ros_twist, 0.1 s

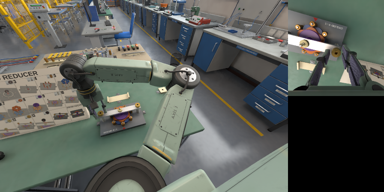R 586 63 102, 1 0 -100, -16 99 0, 36. Base. Camera 230 -30 521, 64 -26 -72, -38 -93 0

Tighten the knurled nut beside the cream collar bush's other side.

twist: {linear: {x: 0.000, y: 0.000, z: 0.000}, angular: {x: -0.01, y: -0.01, z: 2.23}}
gripper: {position: 0.017}
cmd_vel: {linear: {x: 0.000, y: 0.000}, angular: {z: 0.00}}
